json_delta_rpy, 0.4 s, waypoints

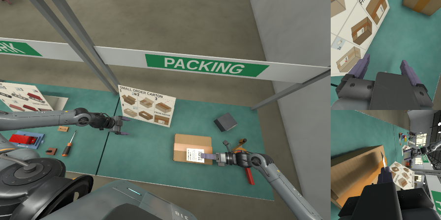R 282 -204 990, -26 87 -42, -12 41 91, 0. L 268 331 964, 21 -45 -87, -91 -42 0, 88. Base. Head 22 69. Camera 212 21 1728, 33 13 -93, 38 -93 0

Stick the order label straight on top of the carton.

{"right": {"position": {"x": -0.7, "y": 3.3, "z": -37.2}, "rotation": {"roll": -2.5, "pitch": -1.0, "yaw": 0.0}, "grip": 0.01}, "left": {"position": {"x": 0.1, "y": 0.6, "z": 0.0}}, "base": {"forward": 0.1, "left": 0.1, "turn_left": 0.0}, "head": {"pan": -0.1, "tilt": 0.0}}
